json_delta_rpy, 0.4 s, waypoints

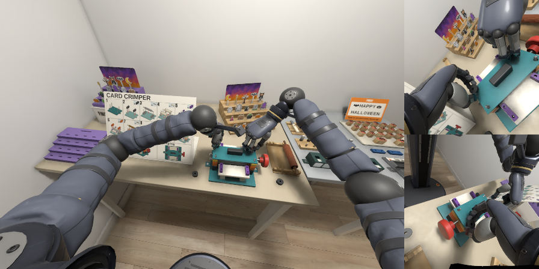R 542 -93 114, 0 0 -100, -56 83 0, 16, tips 17 31 124, 23 62 124, 6 63 124, -10 41 58, -22 41 53. L 527 60 114, 0 0 -100, -99 15 0, 16, tips 14 -31 123, 23 -64 125, 6 -61 124, -10 -41 58, -21 -40 53. Base. Camera 131 20 523, 72 18 -67, 25 -97 0

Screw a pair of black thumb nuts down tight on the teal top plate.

{"right": {"position": {"x": 0.6, "y": 2.5, "z": 0.9}, "rotation": {"roll": 0.1, "pitch": -0.3, "yaw": -29.3}, "grip": 0.01, "thumb": {"thumb_x": -1.0, "thumb_y": 18.6, "thumb_z": -6.4}, "index": {"index_x": -0.6, "index_y": -7.4, "index_z": -2.5}, "middle": {"middle_x": -0.2, "middle_y": -9.4, "middle_z": -3.9}, "ring": {"ring_x": 0.0, "ring_y": 0.9, "ring_z": -1.8}, "little": {"little_x": 0.1, "little_y": 0.6, "little_z": -1.3}}, "left": {"position": {"x": 2.0, "y": -0.7, "z": -0.3}, "rotation": {"roll": 0.2, "pitch": 0.3, "yaw": -29.3}, "grip": 0.01, "thumb": {"thumb_x": 4.0, "thumb_y": -18.5, "thumb_z": -6.5}, "index": {"index_x": -0.9, "index_y": 8.0, "index_z": -3.0}, "middle": {"middle_x": 0.0, "middle_y": 5.6, "middle_z": -2.0}, "ring": {"ring_x": 0.0, "ring_y": -1.5, "ring_z": -2.0}, "little": {"little_x": 0.1, "little_y": -0.7, "little_z": -1.7}}, "base": {"forward": 0.2, "left": 0.0, "turn_left": 0.0}}
